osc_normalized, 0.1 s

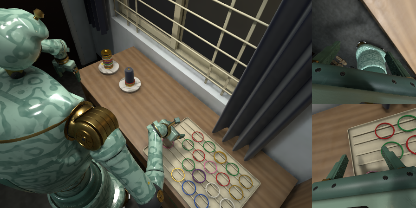R 424 -413 83, 65 -34 -68, -46 -89 0, 83. L 423 279 165, 1 0 -100, 17 -98 0, 110. Base. Camera -132 -501 980, 58 23 -78, 42 -90 5

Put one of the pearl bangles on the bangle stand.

[-0.080, -0.137, -0.005, 0.004, 0.000, -0.098, -0.53, 0.000, 0.000, 0.000, 0.000, 0.000, 0.000, -1.00, 0.000, 0.000, 0.000]
